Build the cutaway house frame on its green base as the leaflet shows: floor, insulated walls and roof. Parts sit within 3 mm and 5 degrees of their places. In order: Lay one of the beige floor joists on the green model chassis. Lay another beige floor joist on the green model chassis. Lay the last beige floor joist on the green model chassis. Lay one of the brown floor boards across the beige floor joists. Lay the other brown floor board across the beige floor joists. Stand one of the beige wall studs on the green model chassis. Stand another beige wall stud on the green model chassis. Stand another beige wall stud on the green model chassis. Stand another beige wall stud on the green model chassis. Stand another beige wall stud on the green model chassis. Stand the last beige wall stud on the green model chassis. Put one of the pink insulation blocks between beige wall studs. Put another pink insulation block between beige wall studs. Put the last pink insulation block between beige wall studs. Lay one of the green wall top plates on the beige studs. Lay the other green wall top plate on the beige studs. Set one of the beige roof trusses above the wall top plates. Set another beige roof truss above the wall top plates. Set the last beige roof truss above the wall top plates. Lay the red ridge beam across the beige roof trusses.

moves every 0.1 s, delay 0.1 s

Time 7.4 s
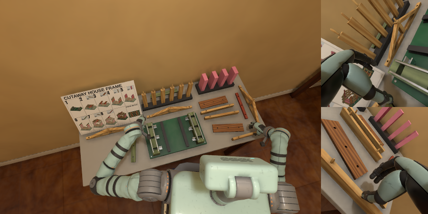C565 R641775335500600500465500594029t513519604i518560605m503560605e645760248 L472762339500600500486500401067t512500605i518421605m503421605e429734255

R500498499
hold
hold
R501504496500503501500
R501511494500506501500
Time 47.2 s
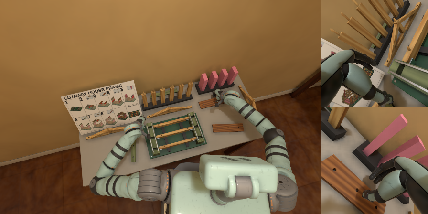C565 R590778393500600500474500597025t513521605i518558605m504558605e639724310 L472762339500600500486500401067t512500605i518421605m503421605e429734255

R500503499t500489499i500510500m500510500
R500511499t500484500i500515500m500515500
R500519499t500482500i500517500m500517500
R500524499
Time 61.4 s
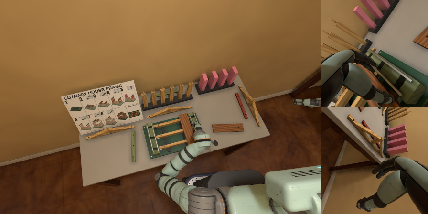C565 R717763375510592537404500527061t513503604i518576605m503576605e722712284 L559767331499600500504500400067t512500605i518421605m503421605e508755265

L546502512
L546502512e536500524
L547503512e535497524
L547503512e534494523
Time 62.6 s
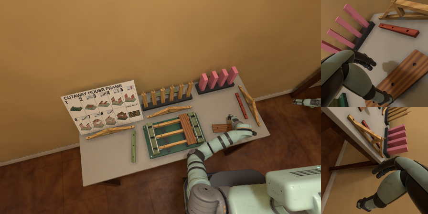C565 R717763375510592537404500527061t513503604i518576605m503576605e722712284 L610778346499600500504500400067t512500605i518421605m503421605e545748289

hold
hold
hold
hold
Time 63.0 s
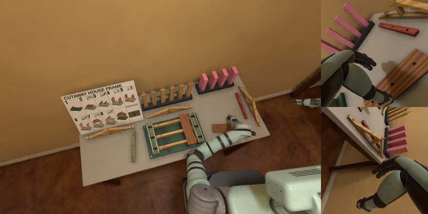C565 R717763375510592537404500527061t513503604i518576605m503576605e722712284 L609778346500600500504500400067t512500605i518421605m503421605e544748289

hold
L498497498
hold
hold
hold
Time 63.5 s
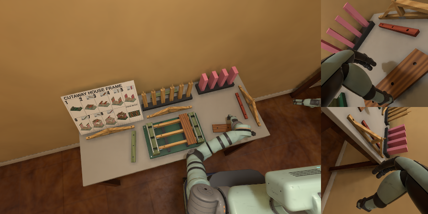C565 R717763375510592537404500527061t513503604i518576605m503576605e722712284 L609777346500600500504500400067t512500605i518421605m503421605e544748289

L500511499
L500524499
L499527499
L499525498e497500500
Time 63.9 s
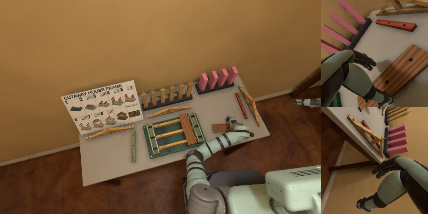C565 R717763375510592537404500527061t513503604i518576605m503576605e722712284 L609786346499600500504500400067t512500605i518421605m503421605e543749288

L499515498
hold
hold
hold
Lt502489500i500510500m500511500
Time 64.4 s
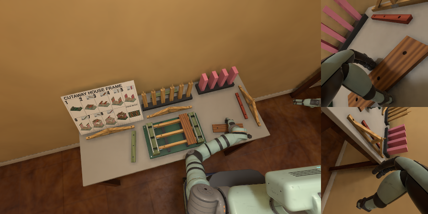C565 R717763375510592537404500527061t513503604i518576605m503576605e722712284 L609790345500600500504500400067t512500605i518421605m503421605e543749288

Lt502486500
Li500510500
Lt501492500m500505500
Lt502487498i500507499m500507499
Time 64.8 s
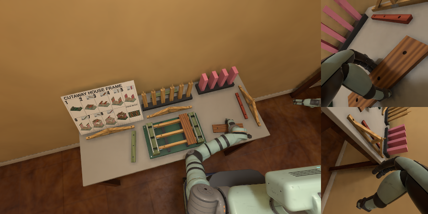C565 R717763375510592537404500527061t513503604i518576605m503576605e722712284 L609790345500600500504500400051t514492605i518429606m503429606e543749288

Lt502485498i500508499m500510498
Lm500512498
Lt500486498m500514497
Lm500514497
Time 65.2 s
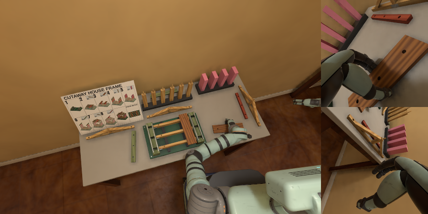C565 R717763375510592537404500527061t513503604i518576605m503576605e722712284 L609790345500600500504500400049t516492605i518430605m503432605e543749288

Li500506500m501514497
hold
hold
L499485499500502500500
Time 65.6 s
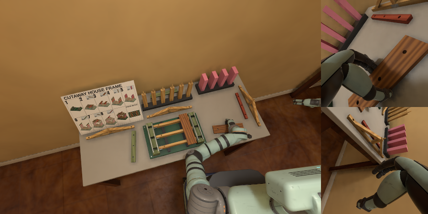C565 R717763375510592537404500527061t513503604i518576605m503576605e722712284 L609790345500600500504500400049t516494604i518432605m504433605e543749288

L498471499500506500500
L489463497500511500500
L478461496500515500500e469492509
L467463495500517500500e458489508
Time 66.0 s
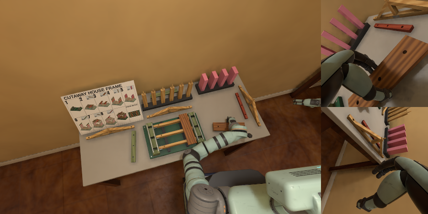C565 R717763375510592537404500527061t513503604i518576605m503576605e722712284 L605776345500600500488500401049t516494604i518432605m504433605e535747290

L460468494500518500500
L455475493500517500500
L451480492499516500500
L449483491499516500500
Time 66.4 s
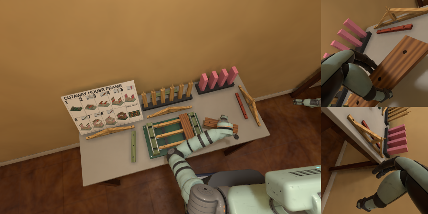C565 R717763375510592537404500527061t513503604i518576605m503576605e722712284 L585765342500600501463501407049t516494604i518432605m504433605e512742288

L449485492499516500500
L448487492499516500500
L448488492500515500500
L448490492500515500500
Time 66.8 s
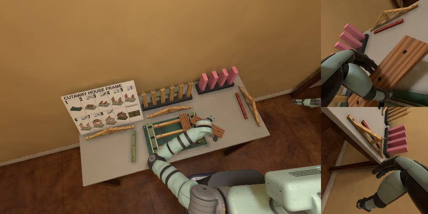C565 R717763375510592537404500527061t513503604i518576605m503576605e722712284 L563759338500600501441501419049t516494604i518432605m504433605e490733278

L447493492499516500500
L447496492499516500500e469479470
L447498492500515500500e475482470
L447500492500515500500e480483472
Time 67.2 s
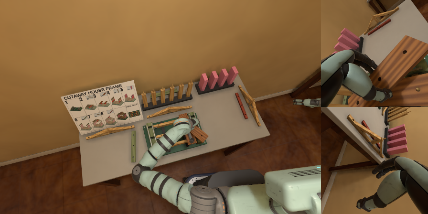C565 R717763375510592537404500527061t513503604i518576605m503576605e722712284 L543758335500600500425501434049t516494604i518432605m504433605e478726268

L446502492499515500500e485485475
L446504492499515500500
L447506492500515501500
L448506492500516501500
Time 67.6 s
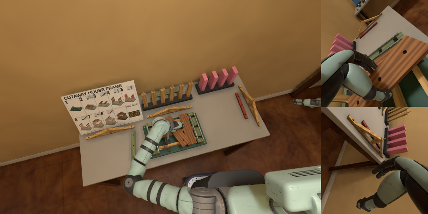C565 R717763375510592537404500527061t513503604i518576605m503576605e722712284 L517760330500600501410501456049t516494604i518432605m504433605e470718254

L450506492499515500500
L462511494499511500500
L477515496500508500500
L489510497500504501500
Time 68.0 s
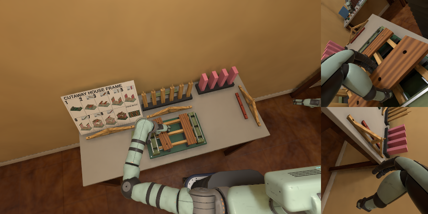C565 R717763375510592537404500527061t513503604i518576605m503576605e722712284 L501765328501600500404501473049t516494604i518432605m504433605e469718252

hold
hold
hold
hold
L502500500500504500500
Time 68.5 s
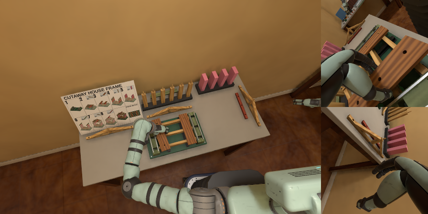C565 R717763375510592537404500527061t513503604i518576605m503576605e722712284 L500766328500600500404500474049t516494604i518432605m504433605e470718252

L503502501500507499500
L502503501500505499500
L501502500
hold
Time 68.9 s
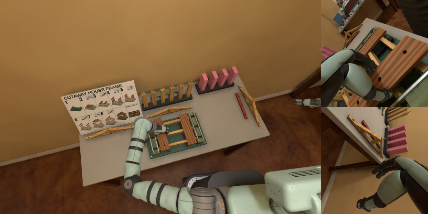C565 R717763375510592537404500527061t513503604i518576605m503576605e722712284 L501767328501600500402501480049t516494604i518432605m504433605e471719254

hold
hold
hold
L500501499
L500503499
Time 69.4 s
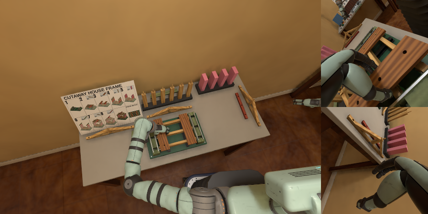C565 R717763375510592537404500527061t513503604i518576605m503576605e722712284 L501767328501600500402501480049t516494604i518432605m504433605e471720254

L500504499
L500505498
L500505498
L500504499
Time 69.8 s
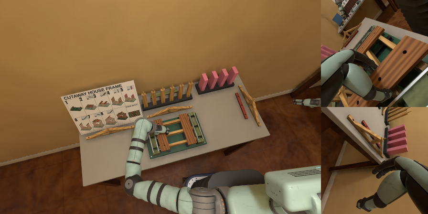C565 R717763375510592537404500527061t513503604i518576605m503576605e722712284 L501770328501600500402501480049t516494604i518432605m504433605e471721254

L500504499
L500504499
hold
hold
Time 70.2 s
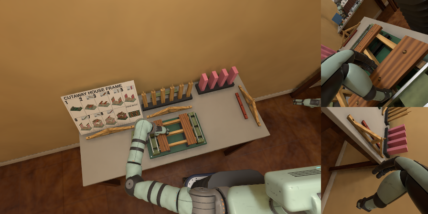C565 R717763375510592537404500527061t513503604i518576605m503576605e722712284 L501773328501600500402501480049t516494604i518432605m504433605e472722254

hold
L500499499t500492500i500502500m500499500
L500500499t500499500i500501500m500501500
L500499499t500501500i500499500m500499500
Lt500502500i500499500
L499498499t500503500i500498500m500499500
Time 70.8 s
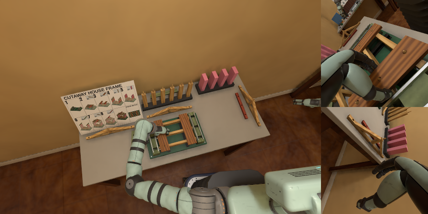C565 R717763375510592537404500527061t513503604i518576605m503576605e722712284 L501773328501600500402501480052t516495604i518430605m504431606e472722254

L499496499t500504500i500497500m500498500
L499485499500498500500t498507500i500494500m500492500
L500472499500495500500t497507500i500495500
L502465501500490500500t497502500m500495500
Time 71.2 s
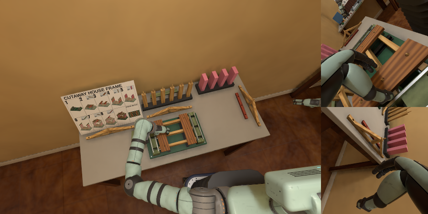C565 R717763375510592537404500527061t513503604i518576605m503576605e722712284 L501766328501600500403501477063t515500604i518425605m504425606e470719253

L503464505500485500500t498498500
L508469512500482499500t499496500
L513474519500482499500
L514477523500482500500
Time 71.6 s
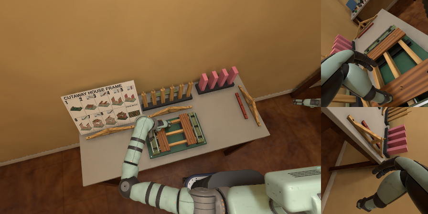C565 R717763375510592537404500527061t513503604i518576605m503576605e722712284 L504753334501600500412501453062t513498604i518424605m504424606e468711254

L515479524500482500500e503497517
L517482527500481500500
L519484530501481500500
L521485531501482500500
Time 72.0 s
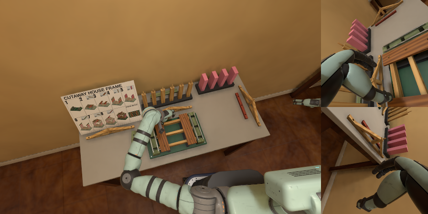C565 R717763375511592537404500527061t513503604i518576605m503576605e722712284 L510746345500600499427500432061t513498604i518424605m504424606e469710261

L522486532501482500500
L521487533501482500500
L521487534501482500500
L522487534501482500500
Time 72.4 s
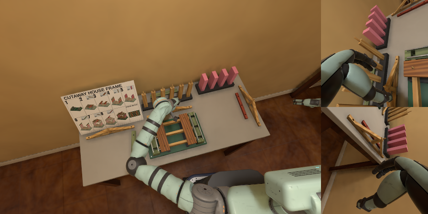C565 R717763375511592537404500527061t513503604i518576605m503576605e722712284 L521740362501600499451500413061t513498604i518424605m504424606e476709278

L521488533501481500500
L521488533501481501500
L522487533501482501500
L522487533501482500500
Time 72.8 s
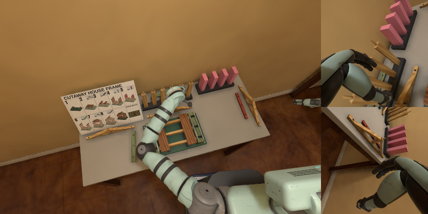C565 R717763375511592537404500527061t513503604i518576605m503576605e722712284 L530735377501600499478500402061t513498604i518424605m504424606e487706293

L521488533501482500500
L521489532501482501500
L521490532501481501500
L520490532500481501500
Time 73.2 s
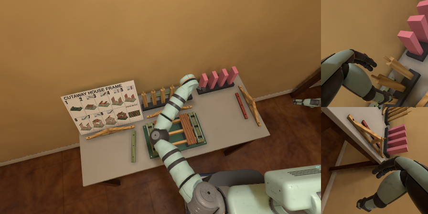C565 R717763375511592537404500527061t513503604i518576605m503576605e722712284 L540730393501600500507500400061t513498604i518424605m504424606e504702307

L519493529500483501500
L513505518501488501500
L505515508501493501500
L500512501
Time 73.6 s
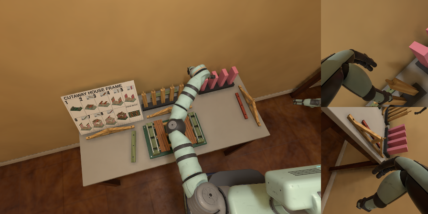C565 R717763375510592537404500527061t513503604i518576605m503576605e722712284 L546732403500600499526499403061t513498604i518424605m504424606e518699313

L499504498
L499500498501500500500
hold
hold
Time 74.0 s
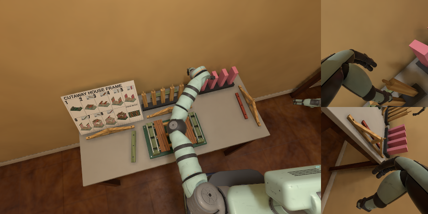C565 R717763375510592537404500527061t513503604i518576605m503576605e722712284 L546733403500600500526500403061t513498604i518424605m504424606e518700313

L499508499t500494500i500506500m500505500
L499517498t500488500i500511500m500511500
L500524498t500488500i500512500m500512500
L499528498t500489500i500511500m500512500
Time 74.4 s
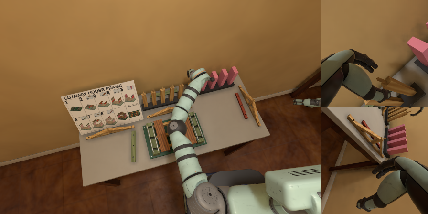C565 R717763375510592537404500527061t513503604i518576605m503576605e722712284 L546741403500600500526500403043t513489604i518433605m504433606e519703313

L499525498i500504499m500502499
L500520498t500501500i500502500m500502500
L500510498t500498500i500502500m500502500
L499502498t500491498i500507499m500506499
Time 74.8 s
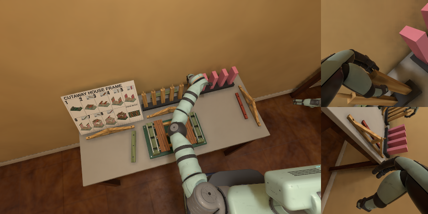C565 R717763375510592537404500527061t513503604i518576605m503576605e722712284 L546750403500600500526500403034t513484605i518438605m504437606e519708312

Lt500499500i500501500m500502500
Lt500495499i500503499m500503499
Lt500496501i500507501m500506501
Lt501488500m500509500
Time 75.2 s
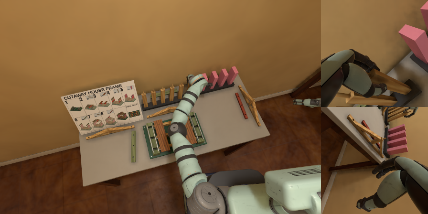C565 R717763375510592537404500527061t513503604i518576605m503576605e722712284 L546750402500600500526500403023t513478604i518443605m504442605e519708312

Li500507500
Lt501493500i500503500
Lt500494500i500503500m500503500
Lt500490499i499505499m499505499
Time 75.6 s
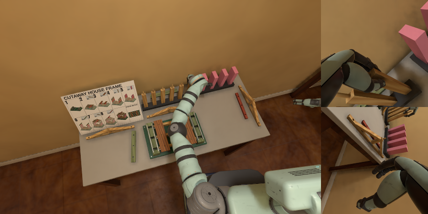C565 R717763375510592537404500527061t513503604i518576605m503576605e722712284 L546750402500600500526500403011t514472605i518448606m504448606e519708312

Lt500487497i499507498m499506499
Lt500484496i499508497m500507498
Lt500483494i500510496m501508497
Lt499485495m501509496
hold
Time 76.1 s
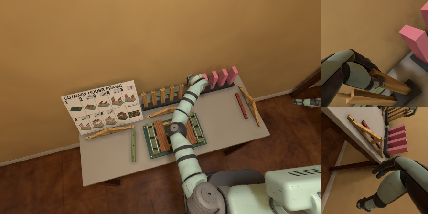C565 R717763375510592537404500527061t513503604i518576605m503576605e722712284 L546750402500600500526500403009t513470606i518448606m503449606e519708312

hold
L499487498
L500474497
L505470487
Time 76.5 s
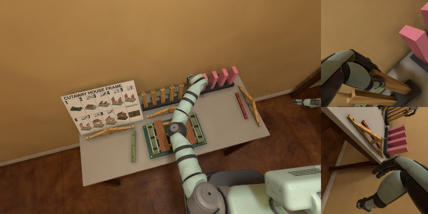C565 R717763375510592537404500527061t513503604i518576605m503576605e722712284 L546748402500600500526500403009t513471606i518449605m503450606e519707312

L511471475
L515476465
L519481459
L520484457e488498495
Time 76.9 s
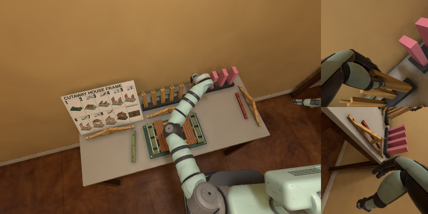C565 R717763375510592537404500527061t513503604i518576605m503576605e722712284 L552735391500600501526501403009t513471606i518449605m503450606e511706309

L520486457
L520487457
L521488456
L521488457
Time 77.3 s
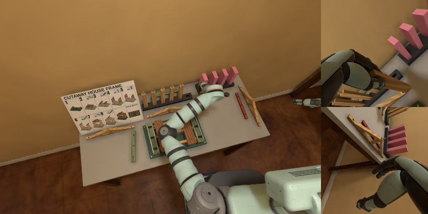C565 R717763375510592537404500527061t513503604i518576605m503576605e722712284 L562730372500600501526501403009t513471606i518450605m503450606e507704308

L520489459
L515496467
L509503478
L504502489
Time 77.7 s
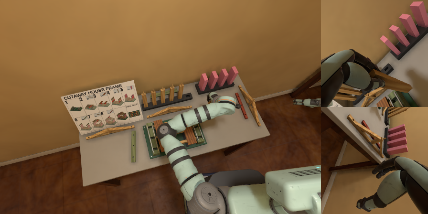C565 R717763375510592537404500527061t513503604i518576605m503576605e722712284 L570727357500600501526501403009t512471606i518450605m503450606e507700308

L500500496
hold
hold
R499497498
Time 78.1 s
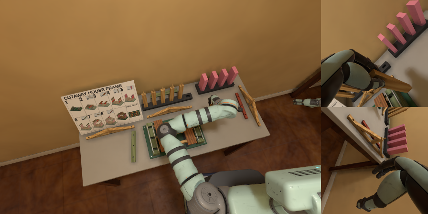C565 R717763375510592537404500527061t513503604i518576605m503576605e722712284 L570728355500600500526500403009t512471606i518450605m503450606e507700308

R499492498e496502502 L500492498e499482500
R499483499501500500500e492500502 L500483498e497461498
R499475499e490493503 L499476498e498453495
R499473498e490489504 L499473497e500454494
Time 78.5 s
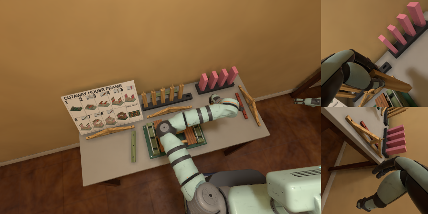C565 R717759375510592538404500527061t513503604i518576605m503576605e721712284 L571725356500600500526500403009t512471606i518450605m503450606e506691308

R499474498e490488504 L499473498e501460494
R499477499e490487505 L498477500e502467495
R499480500e490486505 L499480500e502469495
R499485500e489487506 L499485500e502473496
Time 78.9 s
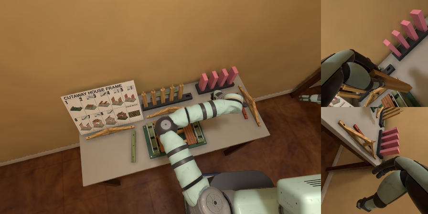C565 R717748375510592538404499527061t513503604i518576605m503576605e717706284 L570713355500600500526500403009t512471606i518450605m503450606e506673305

R499492499e490492505 Le502481497
R498498498499500499500e494498504
hold
hold
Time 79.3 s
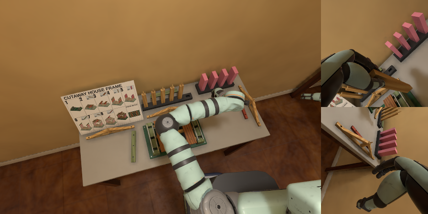C565 R717745375510592537404500527061t513503604i518576605m503576605e714702286 L570710355500600500526500403009t512471606i518450605m503450606e507664304

hold
L495502487
L489508473
L484513463
